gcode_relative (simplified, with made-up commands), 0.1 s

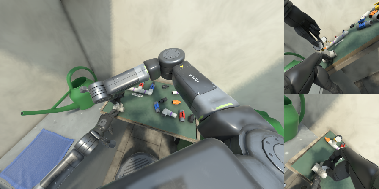R 450 -2 124, 0 0 -100, 84 -55 0, 16, tips 18 30 124, 25 61 126, 5 61 125, -10 43 56, -22 42 51. L 379 48 16, 35 -24 -91, -75 50 -42, 96, tips 15 12 123, 23 -106 124, 6 -106 125, -10 -40 66, -22 -39 60. Base. Head -20 49. Camera 65 -26 598, 61 -23 -76, -35 -94 0

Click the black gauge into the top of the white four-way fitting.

T1 G91 G1 X-0.5 Y-0.2 Z-2.5 A0.0 B0.0 C0.0 S0.4
T1 M100 (thumb) 0.0 0.2 -1.0
T2 G91 G1 X-0.4 Y0.0 Z0.2
